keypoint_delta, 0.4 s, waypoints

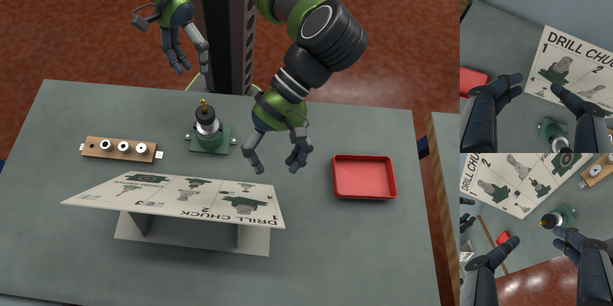R -96 467 395, 22 85 -48, -71 48 51, 53, tips 0 -36 145, 12 34 147, -12 34 147. L 73 488 175, 3 86 -50, -99 -6 -16, 44, tips 0 32 145, 12 -30 147, -12 -30 147. Base. Camera 762, -3 93 38, 100 3 0

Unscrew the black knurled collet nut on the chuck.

R535519429447561572461507599t500500500i500500500m500500500 L499500499495501499504501500t500500500i500500500m500500500 B500500500
